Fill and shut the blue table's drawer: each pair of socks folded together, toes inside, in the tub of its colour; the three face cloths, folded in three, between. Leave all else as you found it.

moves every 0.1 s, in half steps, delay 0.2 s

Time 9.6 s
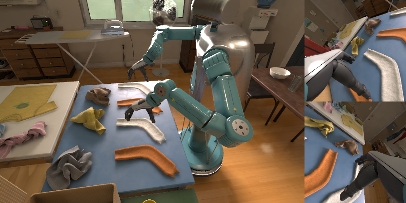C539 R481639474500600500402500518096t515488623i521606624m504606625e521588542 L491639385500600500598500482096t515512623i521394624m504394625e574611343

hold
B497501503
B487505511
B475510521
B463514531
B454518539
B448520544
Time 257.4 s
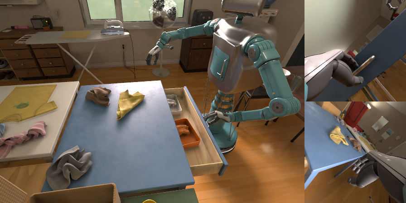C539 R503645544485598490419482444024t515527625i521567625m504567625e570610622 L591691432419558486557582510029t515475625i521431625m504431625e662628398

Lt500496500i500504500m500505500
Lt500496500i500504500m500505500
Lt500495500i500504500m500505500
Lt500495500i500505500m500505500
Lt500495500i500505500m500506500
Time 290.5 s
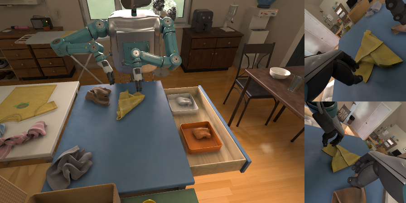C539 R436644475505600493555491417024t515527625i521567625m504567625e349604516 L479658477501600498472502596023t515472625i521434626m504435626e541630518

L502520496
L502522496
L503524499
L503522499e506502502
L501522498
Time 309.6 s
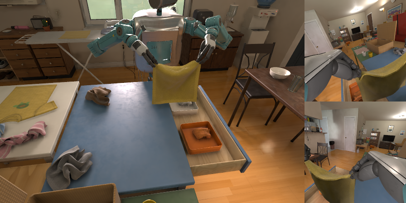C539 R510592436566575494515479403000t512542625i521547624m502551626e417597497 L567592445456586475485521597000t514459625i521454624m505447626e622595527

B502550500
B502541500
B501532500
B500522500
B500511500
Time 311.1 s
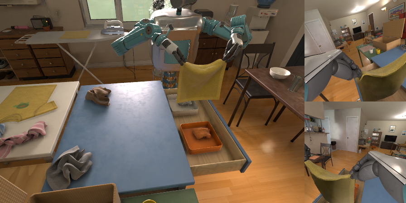C539 R542592441566575494515479403000t512542625i521547624m502551626e453597503 L598592449456586475485521597000t514459625i521454624m505447626e657595532

hold
hold
hold
hold
hold
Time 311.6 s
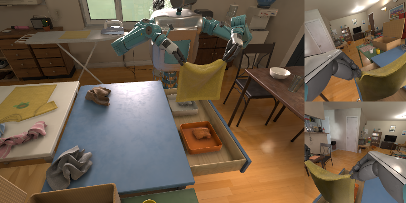C539 R542592441566575494515479403000t512542625i521547624m502551626e453597503 L599592449456586475485521597000t514459625i521454624m505447626e657595532

hold
hold
hold
R500502500499500502500 L500502500501500498500
R499504502500500504500 L497504501502500496500
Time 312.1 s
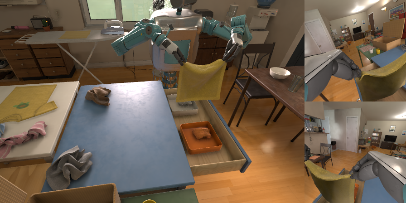C539 R542592441566575494515479403000t512542625i521547624m502551626e453597503 L599592449456586475485521597000t514459625i521454624m505447626e657595532

R499506502500502511500 L497508501503498493500
R499510502500502515500 L495510502504498491500
R499512502501502518500 L495512502505498489500
R497512503501504518500 L495512502506498490500
R497510503501504518500 L495512502506498490500
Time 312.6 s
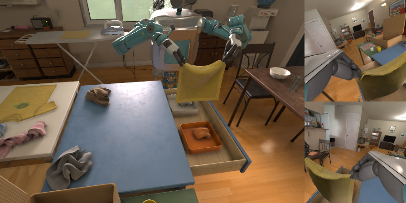C539 R542594441559580493515481403000t512542625i521547624m502551626e454595502 L598594450462589476485520597000t514459625i521454624m505447626e656594532

R498510504500502517500 L495512502505498489500
R499512502500502517500t509540477 L495512502505498489500
R498512504501502518500 L495512502506500490500
R497512503501502518500 L495512502506500490500
R499512502501502518500 L495512502505498489500
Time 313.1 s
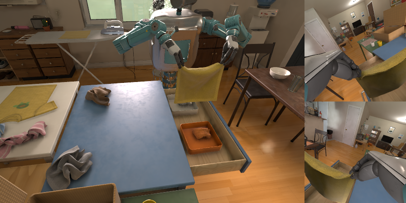C539 R541597442545589492516484403000t511542624i521547624m502552626e456593500 L597597451471594480486516598000t514459625i521454624m505447626e654592529

R499512502501504518500 L495512502505498489500
R498512504501504518500 L496512500505498489500
R498512504500502517500 L495512502505498489500
R497510501500502517500 L495512502505498489500
R497512501501502518500 L495512502506498490500
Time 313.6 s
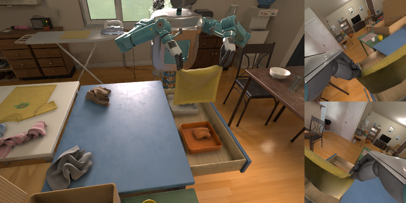C539 R540601443530595492516487402000t511542624i521547625m502552626e460590498 L596601451481597484486513598000t514459625i521454624m505447626e651590527

R499512502501502518500 L495514502506498490500
R498512504501502518500 L497514503505498489500
R498512504500504515500 L497512501505500489500
R499510502500502511500 L496508500504500491500
R500506500501502509500 L497506501
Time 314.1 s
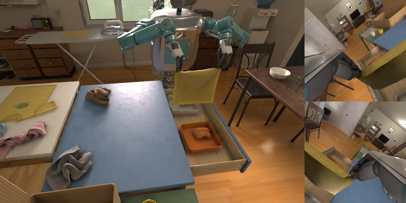C539 R538604443515599493515491402000t511542624i521547625m502552626e464587496 L595604452491599489485510598000t514459625i521454624m505447626e648589525

hold
hold
L500500500
hold
hold
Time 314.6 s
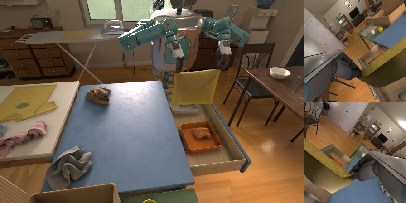C539 R538605443510599493515491401000t511542624i521547625m502552626e466587496 L595605452494599490485509598000t514459625i521454624m505447626e647589524

hold
hold
L498500499
hold
hold
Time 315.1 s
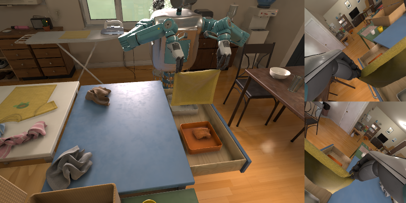C539 R538605443510599493515491401000t511542624i521547625m502552626e466587496 L595605452494599490485509598000t514459625i521454624m505447626e647589524

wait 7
R499504502 L499504502503500499500
R499510502 L499510502
R502520501 L500518500
R503526499502500501500 L500526500
R502526501 L500526500502500501500
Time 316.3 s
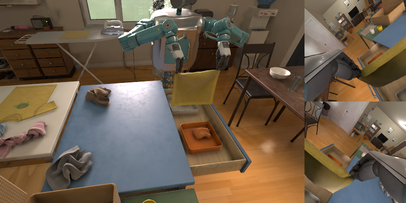C539 R538607444510599493515491401000t511542624i521547625m502552626e466587496 L595607452495599491485508599000t514459625i521454624m505447626e646589524

R500524500502500501500 L497524501
R499520502 L497520501
R497516501 L496516500
R496512500e492500503 L496512500
R494510500 L494510500
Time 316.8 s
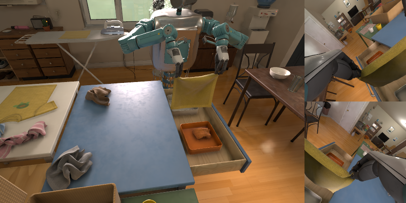C539 R539613444509599494515493401000t511543624i521547625m502552626e465590496 L594613453494600492485507599000t514459625i521454624m505447626e647593525

R494510500 L492510499
R494514500 L494512500
R496516500502500501500 L496516500502500501500
R497518501 L499520502
R500524500503500499500 L500524500502500501500
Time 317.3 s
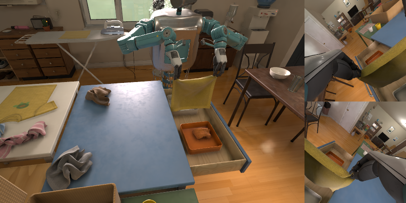C539 R537616444509599494515493401000t511543624i521547625m502552626e463591497 L593616452494600492485507599000t514459625i521454624m505447626e646594524

R500530500504500500500 L500528500504500502500
R499532502 L499532502e503508503
R499532502502500501500 L498534504503500499500
R499532502504500502500 L501532503503500499500
R499530502 L501532503504500502500
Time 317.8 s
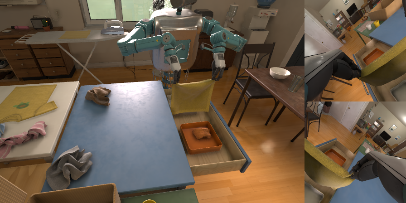C539 R537624444509600497515495401000t511543624i521547625m502552626e463595498 L592624453494600494485505599000t514459625i521454624m505447626e646597525

R501530503504500502500 L501530503504500502500
R500530504 L501528503
R500530504502500501500 L501530503503500499500
R501530503504500500500 L501528503504500500500
R502520501 L501522503
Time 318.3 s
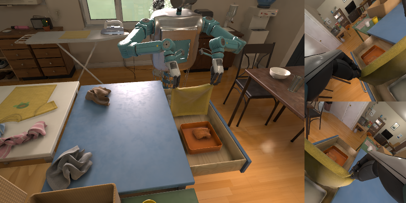C539 R537632445508600499515498401000t511543624i521547625m502552626e463598498 L592632454493600497485502599000t514459625i521454624m505447626e646601526

R502512501 L501514503
R499506502
hold
R500500500
hold
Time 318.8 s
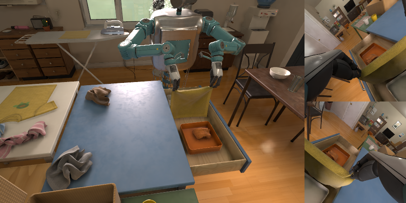C539 R537636446509600501515500401000t511543624i521547625m502552626e463601499 L593636454493600499485500599000t514459625i521454624m505447626e646603527

hold
hold
hold
hold
hold
